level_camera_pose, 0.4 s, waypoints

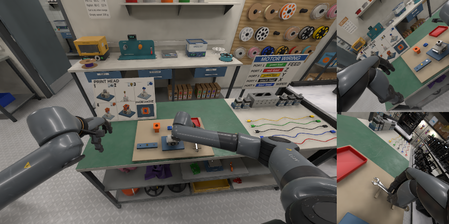R 165 618 451, -1 100 1, 100 1 8, 5, tips 17 33 123, 24 56 124, 6 54 124, -13 42 56. L -249 405 302, 0 100 0, 7 0 -100, 69, tips 17 -4 124, 27 -89 125, 6 -90 125, -13 -40 66. Camera 668, 0 66 75, 100 0 0
R541654363499600501600501508005t500500500i500500500m500500500r500500500 L438601326500600500507500400069t500500500i500500500m500500500r500500500

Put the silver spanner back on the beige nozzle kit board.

R541658363499600501600501508000t502519494i499492497m500493496r500499501 Lt500501500
